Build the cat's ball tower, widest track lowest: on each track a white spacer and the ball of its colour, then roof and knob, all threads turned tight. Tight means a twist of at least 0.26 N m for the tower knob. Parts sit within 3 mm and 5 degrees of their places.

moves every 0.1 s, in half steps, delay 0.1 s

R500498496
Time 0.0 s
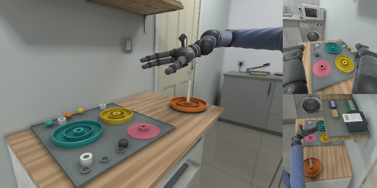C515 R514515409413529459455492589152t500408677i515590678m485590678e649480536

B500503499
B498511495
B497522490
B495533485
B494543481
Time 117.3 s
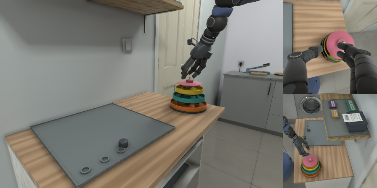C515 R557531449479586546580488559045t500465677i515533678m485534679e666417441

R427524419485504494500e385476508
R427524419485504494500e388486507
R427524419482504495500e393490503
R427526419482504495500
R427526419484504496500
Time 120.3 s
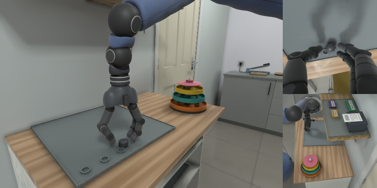C515 R483571369500600500588500548046t500465677i515533678m485534679e560436429

R499506497
hold
hold
hold
Rt500508500i500492500m500490499
Rt500512500i500488500m500487499
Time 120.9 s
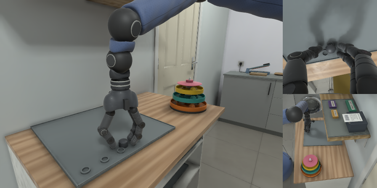C515 R483572369500600500588500548037t500470677i515530678m485529678e559436429

Rt500512500i500488500m500487499
Rm500494500
Rt500503498i500498499m500498499
R499500497t500508496i500495497m500495497
Rt500513494i500491496m500491496
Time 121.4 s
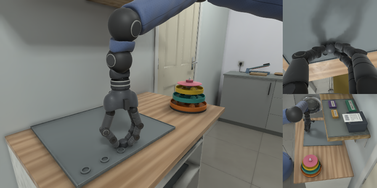C515 R483572369500600500588500548025t500475676i515524678m485523678e559436429

Rt500512496
Rt500512496i500490497m500491497
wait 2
R504486502
R508472506
R519460519
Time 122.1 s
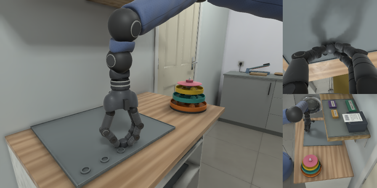C515 R483570370500600500588500548024t500477676i515524677m485522677e561435430

R534458534500498500500e554472521
R549458553500494500500e575468530
R561460565500490500500e588470534
R567462571500486500500e596474536
R568464573500482500500e598474533
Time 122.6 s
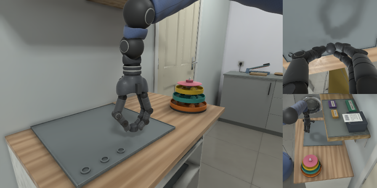C515 R497559385499600500584501554024t500477676i515524677m485522677e581426437

R568464573501480498500
R568464573501480498500
R569464572501480498500
R568464573500480500500e602482517
R568464573500480500500e600482511
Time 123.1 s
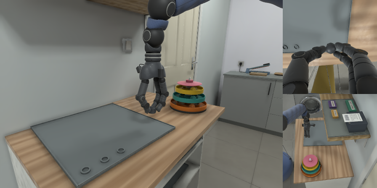C515 R515551404499600499573501568024t500477676i515524677m485522677e608421443

R568462573501480498500e599484509
R571464573501480498500e597488505
R569464572501480498500
R570464574503480499500
R568464573503482499500
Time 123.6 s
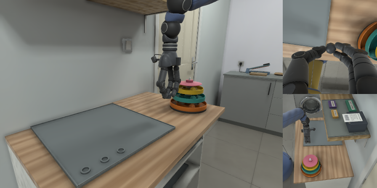C515 R532542422499600499561501580024t500477676i515524677m485522677e635417445

R568464573501482498500e587494493
R568464573501480498500e584494490
R568462573503480499500e582496489
R571464573503480499500e578500489
R571464573501480498500e572502488
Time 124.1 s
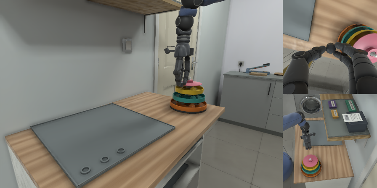C515 R550534442499600500546501589024t500477676i515524677m485522677e658416442

R568466573501480498500e567504488
R565474570501484498500e557506489
R559482564503486499500e549508492
R549490553
R540496541503496499500
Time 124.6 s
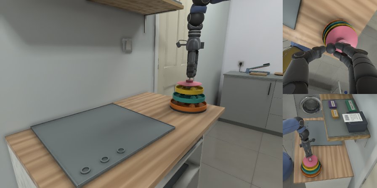C515 R568527462499600499531501595024t500477676i515524677m485522677e673418439

R527500530501498498500
R518500518
R508498506
R501496498503500499500
hold
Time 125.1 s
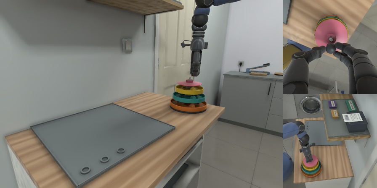C515 R572528467499600500530501595024t500477676i515524677m485522677e676419439

hold
R499498497
hold
hold
hold
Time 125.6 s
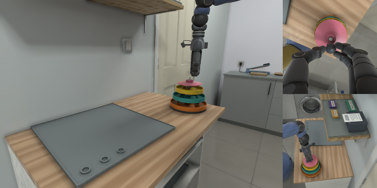C515 R572528467500600500530500595024t500477676i515524677m485522677e676419439

R487494500
R475494505
R472496506
R478500504
R486502502
R493504501
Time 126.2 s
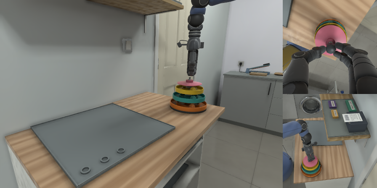C515 R567528469500600500530500595024t500477676i515524677m485522677e670418440

R496504498
R499504497
R500504496
R500506496e499504502
R499506497e499502502
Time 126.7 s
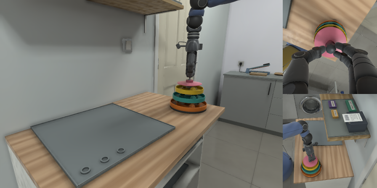C515 R567530469500600500530500595024t500477676i515524677m485522677e670419441

R499506497
hold
hold
hold
hold
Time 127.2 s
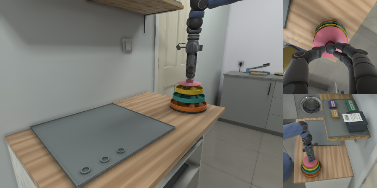C515 R567531469500600500530500595024t500476676i515523677m485522677e669419441

R496498498500540500500t500517493i500486495m500487496
R496498498500580500500t500519493i500485495m500486496
R496500498498600499500e503520511
R496498498498602499500i500485495
R495498497500602500500
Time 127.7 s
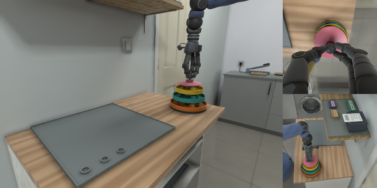C515 R566531469500600500581500559023t500477676i515523677m485521677e670422443

R496500498500602500500e503520511
R496500498498602499500
R496498498498602499500
R498498499500602500500e503520508
R498500499500604500500
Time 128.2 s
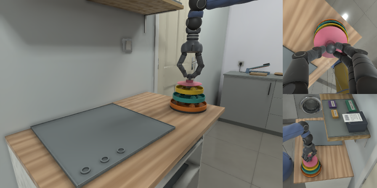C515 R566531469500600500593500463023t500477676i515523677m485522677e670426445

R498498499500602500500e500518509
R498500499498602499500
R498500499498602499500e500516509
R499500497498602499500
R499500497501600498500
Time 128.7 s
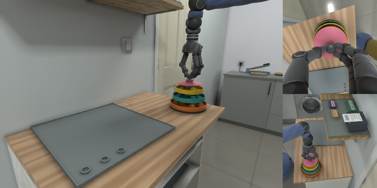C515 R566531470499600500535500406023t500477676i515523677m485521677e671430446

R499500497501600498500e503516506
R499498497500600500500
R500498496498602499500e503516506
R500500496498602499500
R500500496498600499500e504512505
